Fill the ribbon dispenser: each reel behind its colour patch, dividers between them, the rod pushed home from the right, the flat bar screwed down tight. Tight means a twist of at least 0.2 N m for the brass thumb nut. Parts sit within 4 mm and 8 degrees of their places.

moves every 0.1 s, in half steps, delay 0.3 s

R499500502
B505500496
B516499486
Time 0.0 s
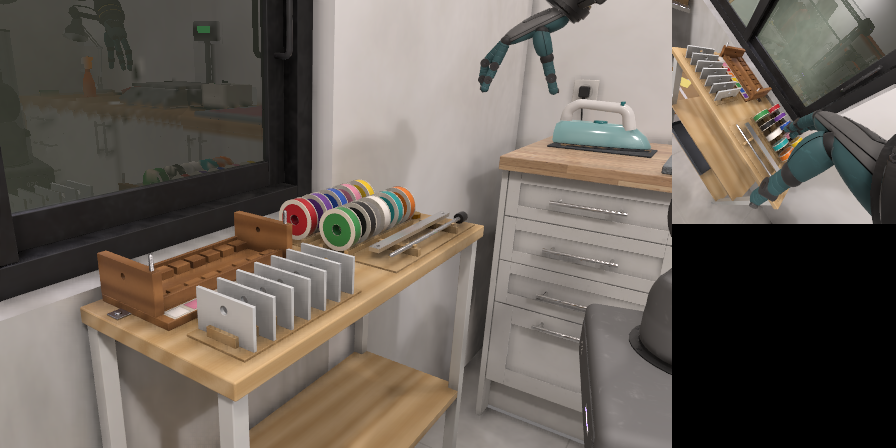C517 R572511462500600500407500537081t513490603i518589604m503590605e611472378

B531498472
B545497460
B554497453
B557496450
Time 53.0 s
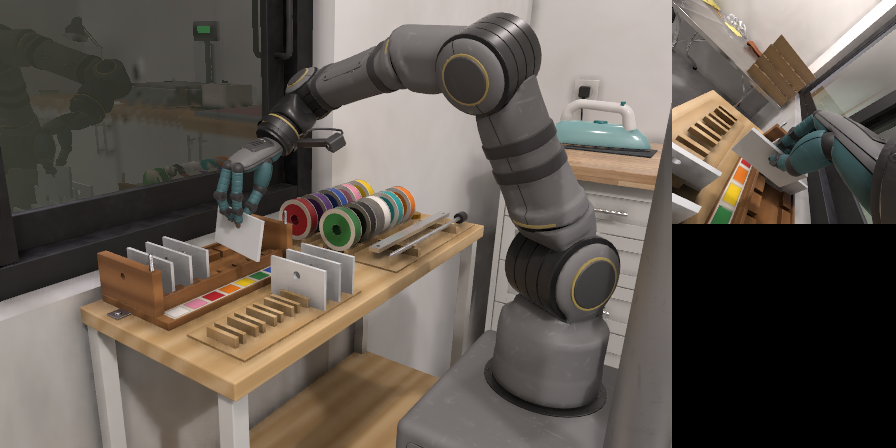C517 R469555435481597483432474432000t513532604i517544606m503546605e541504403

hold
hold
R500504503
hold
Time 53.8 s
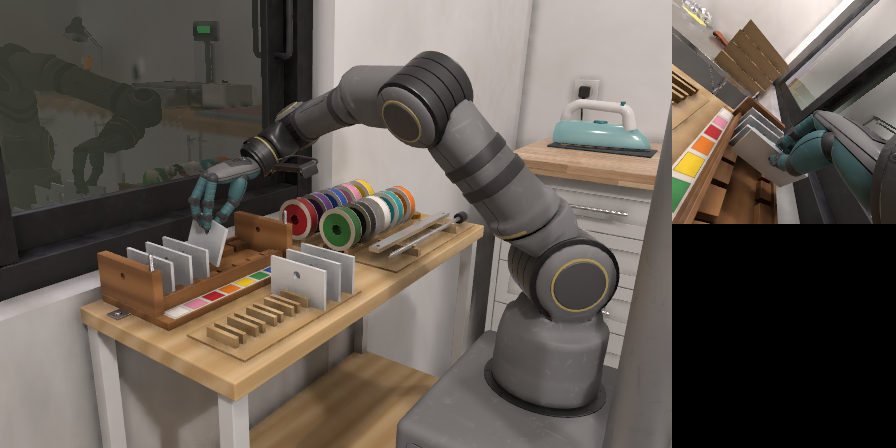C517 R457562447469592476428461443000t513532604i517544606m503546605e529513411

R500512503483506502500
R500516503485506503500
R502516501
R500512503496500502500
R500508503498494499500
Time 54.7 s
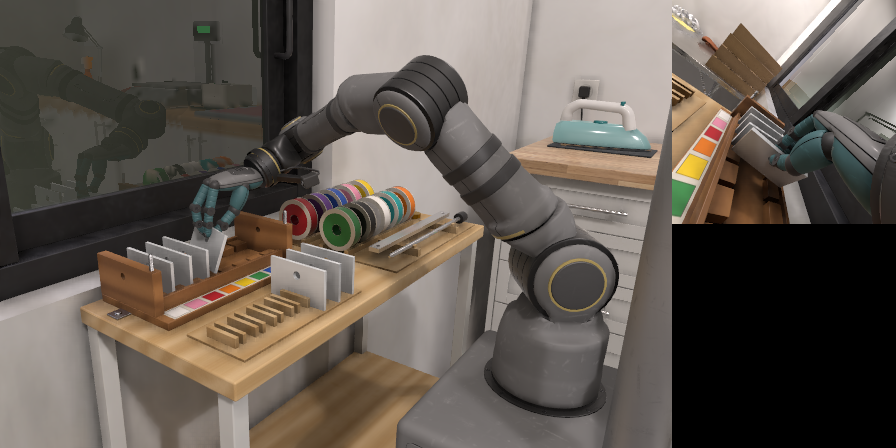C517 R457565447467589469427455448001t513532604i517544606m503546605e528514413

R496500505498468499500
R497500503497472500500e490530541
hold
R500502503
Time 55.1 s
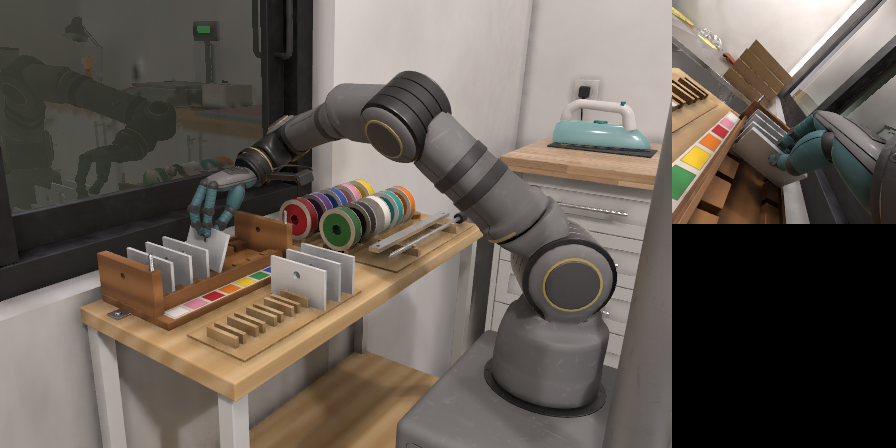C517 R456566447473589464437456437001t513532604i517544606m503546605e524519418

R500502503500498500500
R502504501
R502504501
R503502503
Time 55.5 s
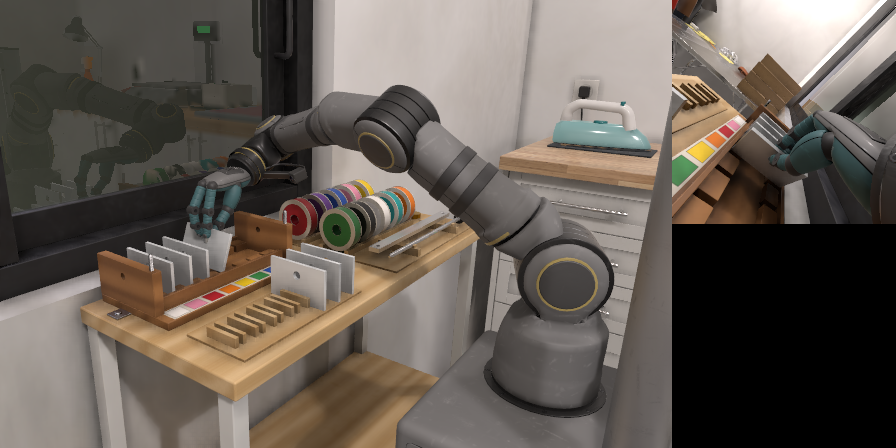C517 R456566447478589460445455430001t513532604i517544606m503546605e523523423

R502500504509498495500
R500500503521496486500
R498500499531498481500
R498498496534502476500
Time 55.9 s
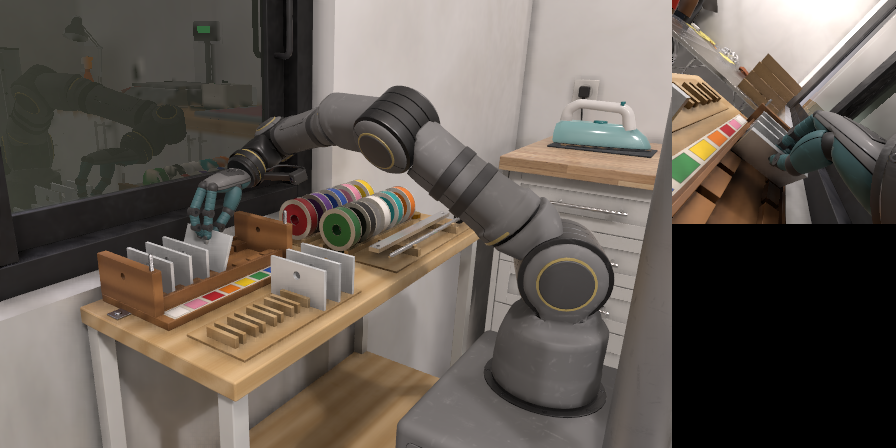C517 R456567448478589460444455430001t513532604i517544606m503546605e523523424

R497498495529504480500
R493498492523504485500
R493498489516504490500
R492500488511502493500
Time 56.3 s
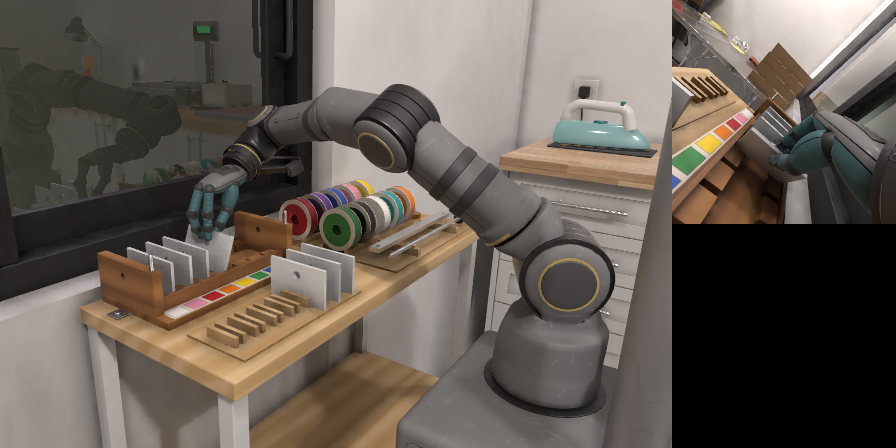C517 R456567448486595472442469424001t513532604i517544606m503546605e522522421

R492500488508502493500
R492502488508500493500
R492506488508500493500
R493508489507500495500
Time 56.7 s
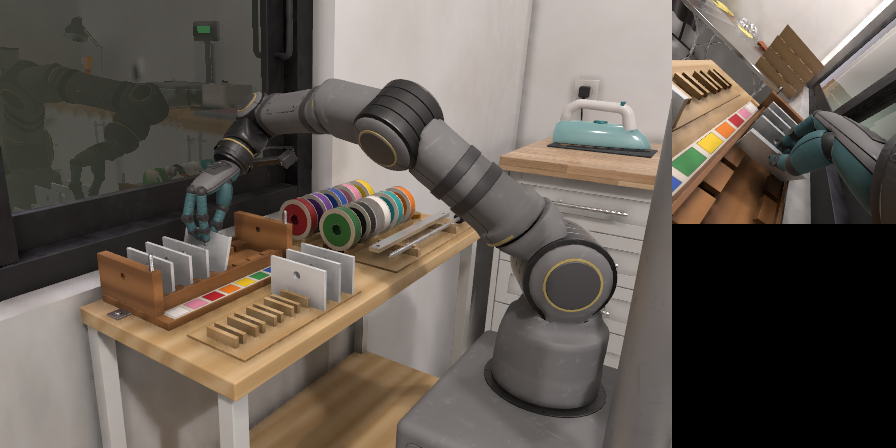C517 R455567447493598483439482423001t513532604i517544606m503546605e522521417

R495508493505500497500
R498508499
Rt503512495m500498499
hold
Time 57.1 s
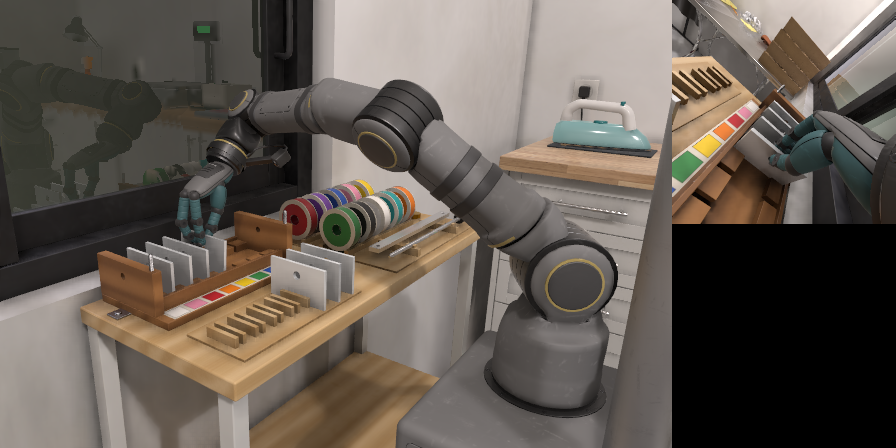C517 R454568445496599487438487422001t513532604i517544606m503546605e522521415

hold
hold
hold
hold
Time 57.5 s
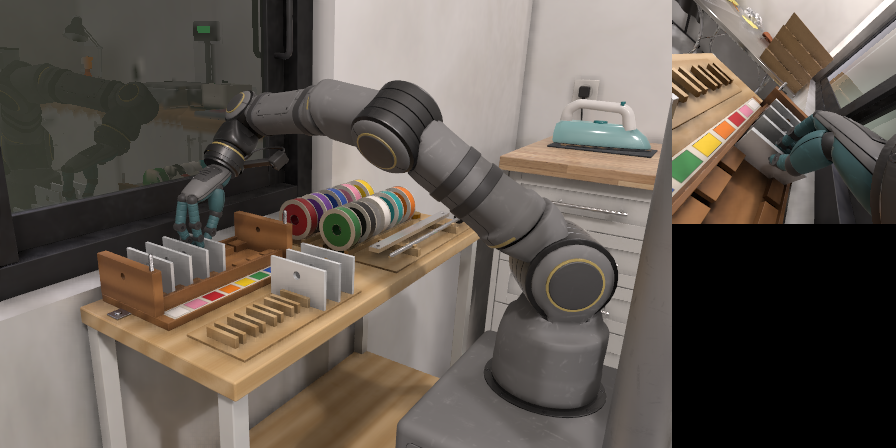C517 R454569444497599488438489422001t513532604i517544606m503546605e522521415

hold
R503500500
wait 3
Rt502510497
Rt501505499i500496499m500499500
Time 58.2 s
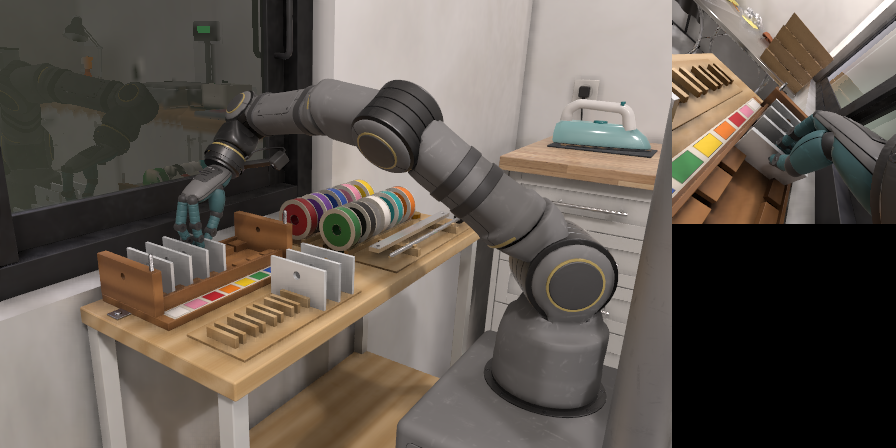C517 R454569444497599488438489422001t513532604i517544606m503546605e522521415

Rt500499500i500501500m500501500
hold
Rt500499500i500502500m500502500
Rt500498500i500502500m500503500
Rt500496500i500504500m500504500
Rt500493500i500508499m500506500
Rt500496500
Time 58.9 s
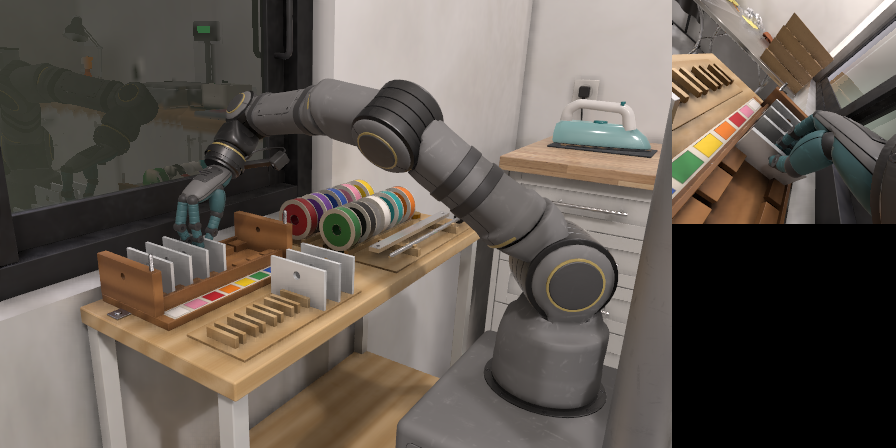C517 R454569444497599488438489422004t513530604i518546606m503547605e522521414

hold
Ri500502500
hold
R500498500
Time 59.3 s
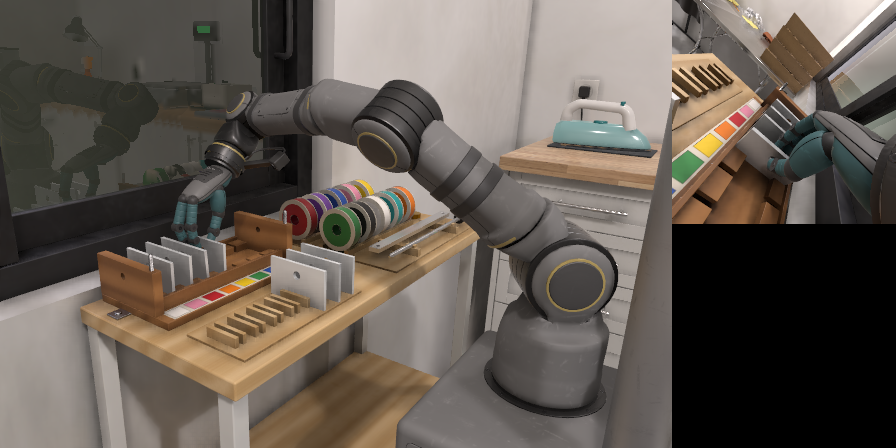C517 R454569444497599488438489422016t513525604i518553605m503553605e522521414

R500482500m500502501
R503460500
R523444490
R553440476503498500500e540448460
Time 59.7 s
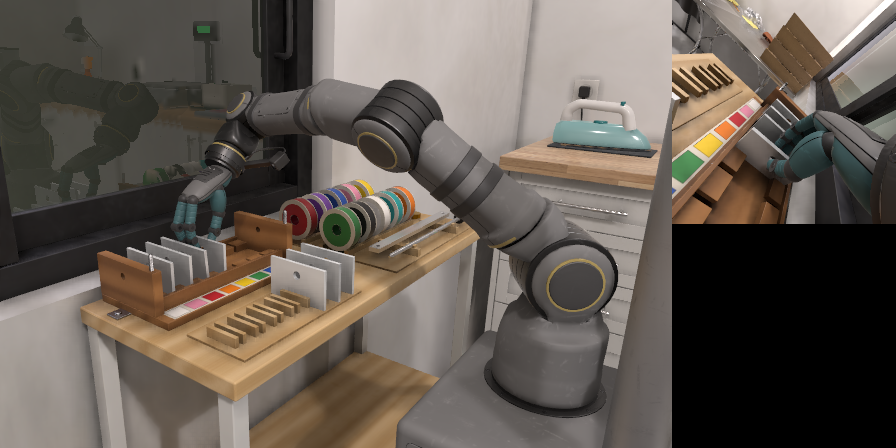C517 R454569444497599488438489422017t513525604i518555605m503553605e522521414

R582452458506498499500m500500499e563428438
R604468447507496501500e585420430
R616484442507496501500m500499500e605418436
R621494438506494499500
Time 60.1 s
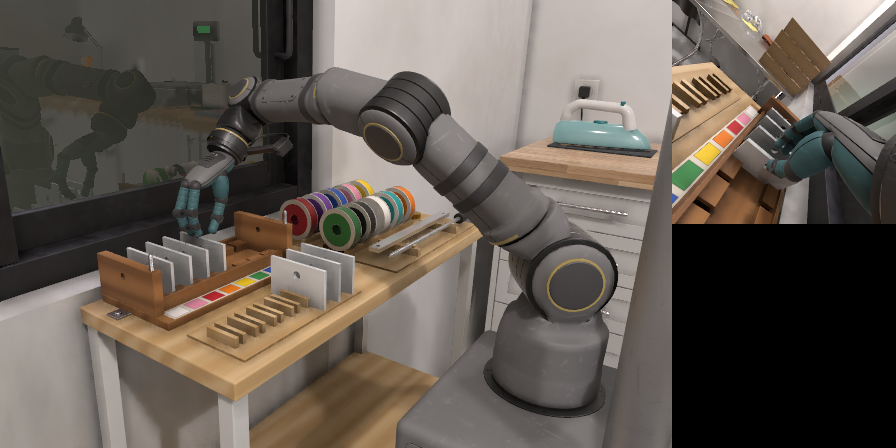C517 R457562443497599488438489422018t513525604i518555605m503555606e525517413

R613502442504494498500
R598508451504494498500
R585512458
R568520467503496497500
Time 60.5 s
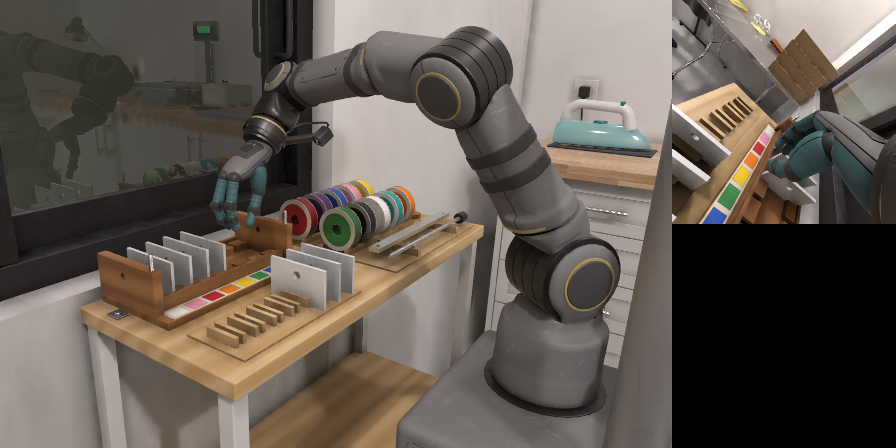C517 R473558435496600493439492421018t513525604i518555605m503555605e540505402

R551532474501496498500
R531538484
R516528490
hold
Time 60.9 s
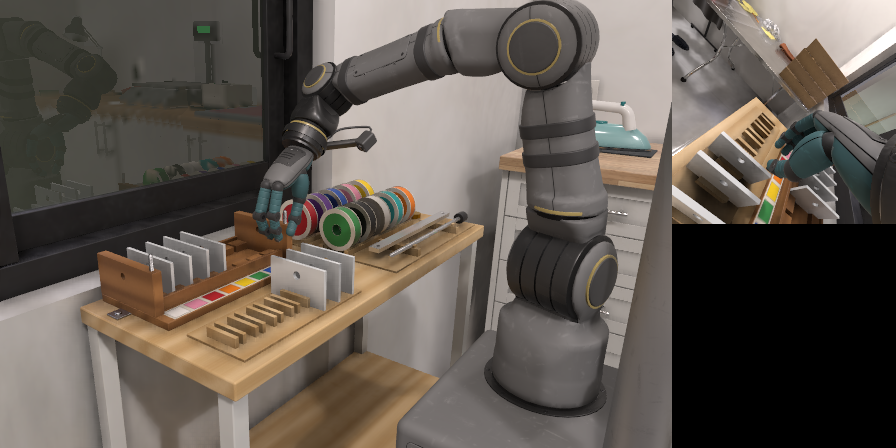C517 R488559427496600495441494419017t513525604i518555605m503554605e563496407

hold
hold
hold
R500512503
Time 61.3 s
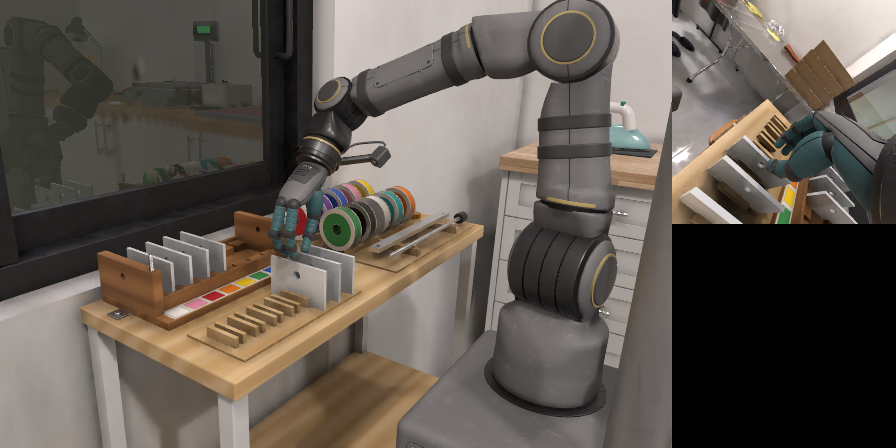C517 R491564425497600495442494419017t513525604i518555605m503554605e571496414

R500526503
R499536502500502500500
R499536502
R499526502
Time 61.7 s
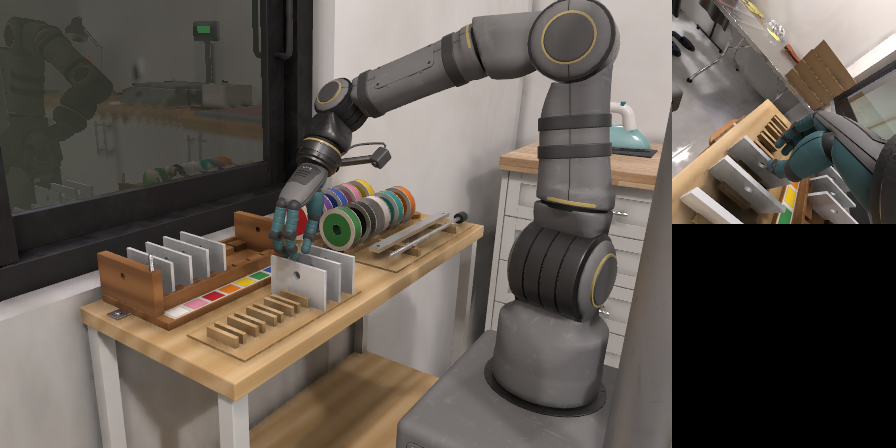C517 R492564425497600495442494419017t513525604i518555605m503554605e571496414

hold
hold
hold
hold
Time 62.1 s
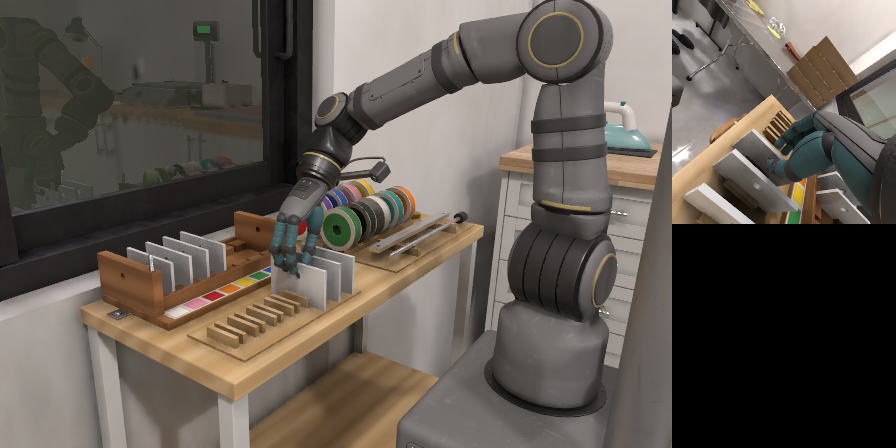C517 R491570425497600495442494419017t513525604i518555605m503554605e565496409

hold
hold
hold
hold
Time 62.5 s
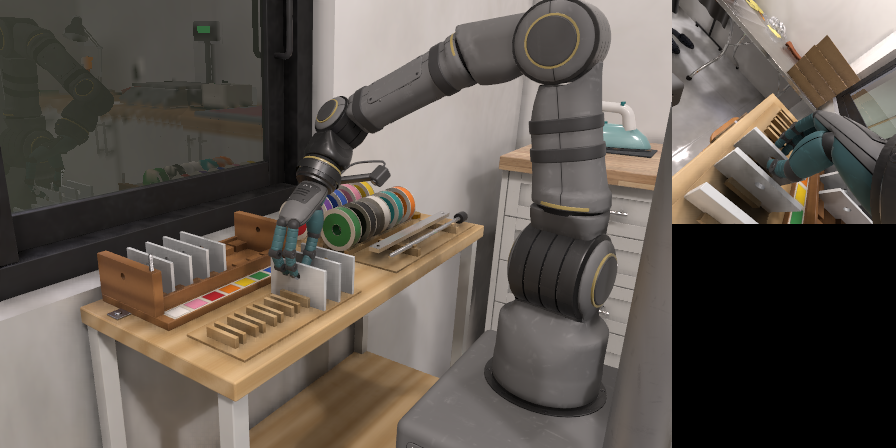C517 R491571425497600495442494419017t513525604i518555605m503554605e565496409

hold
Rt500502500i500497500m500496500
Rt500504500i500495500m500495500
Rm500494500
Rt500504500i500495500m500494500
Rt500504500i500495500m500494500
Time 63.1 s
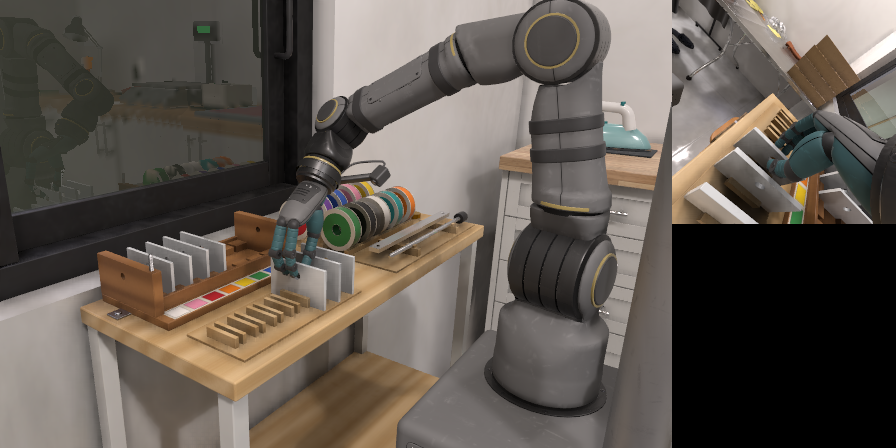C517 R491571425497600495442494419016t513525604i518554605m503553606e565496409

Rt500504500i500495500m500494499
Rt500504500i500494500
Rt500501500i500498500m500498499
Rt500506498i500497498m501497499
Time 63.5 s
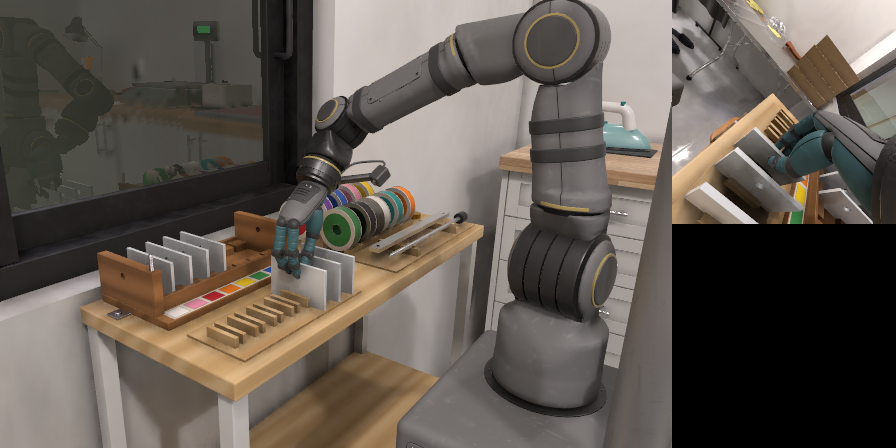C517 R491571425497600495442494419005t513529604i518548605m503546606e565496409

Rt501511496i499495497m501496498
Rt501513495i499494497
Ri499493497m500494497
hold
